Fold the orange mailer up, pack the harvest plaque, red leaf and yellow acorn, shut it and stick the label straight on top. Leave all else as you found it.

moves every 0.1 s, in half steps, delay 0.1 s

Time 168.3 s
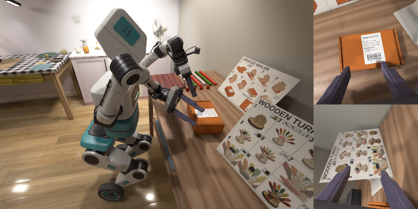C534 R547610381575524438469595499070e474548367 L548602426542591501502500400070e506564496

hold
hold
hold
hold
hold
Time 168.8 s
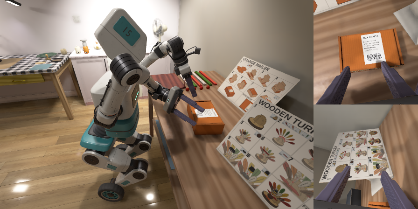C534 R547610381575524438469595499070e474548367 L548602426542591501502500400070e507564496

hold
hold
hold
hold
hold
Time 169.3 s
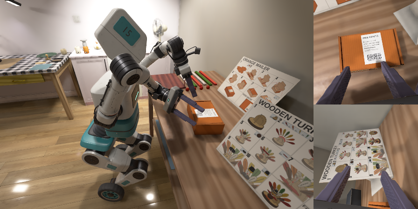C534 R547610381575524438469595499070e474548367 L548602426542591501502500400070e507564496

done
